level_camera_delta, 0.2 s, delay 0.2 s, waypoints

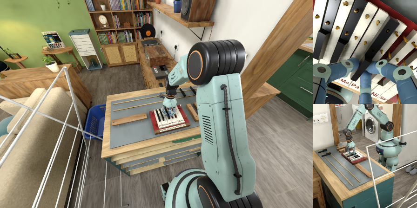R 91 621 448, 1 98 -19, 97 4 23, 10, tips 0 -18 147, 8 7 145, -9 6 145. Base. Head -14 49. Camera 687, 0 75 66, 100 0 0

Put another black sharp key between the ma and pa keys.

R500500500500500500507t500497500i503502500m497502500 B500500500
